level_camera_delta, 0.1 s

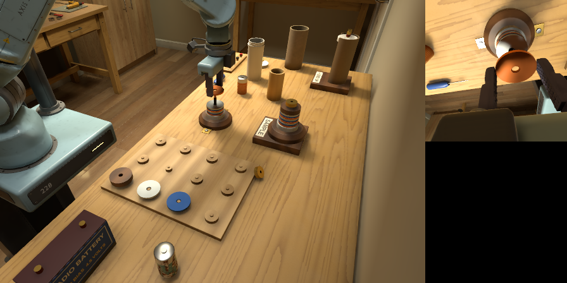R 10 361 702, 1 100 1, -45 1 -89, 49. Camera 473, -1 63 78, 100 2 0

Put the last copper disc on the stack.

R500501500500500500490
